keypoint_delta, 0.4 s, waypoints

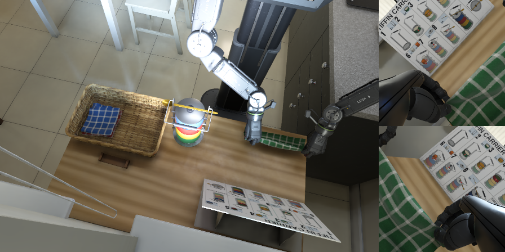R 309 992 406, 0 100 -1, 5 -1 -100, 0, tips 13 36 102, 19 47 104, 5 47 104, -8 36 47, -18 35 43. L 527 992 354, 0 100 -1, 36 1 93, 0, tips 14 -34 104, 20 -46 105, 5 -45 104, -8 -36 47, -19 -35 43. Base. Camera 1069, 4 91 42, 100 -4 0

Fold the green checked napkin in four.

R501481516500500493501499493t501502499i500498499m500499500r500499501l500500500 L502480516499501496498501496t500492497i499505498m499503499r500501501l500500501
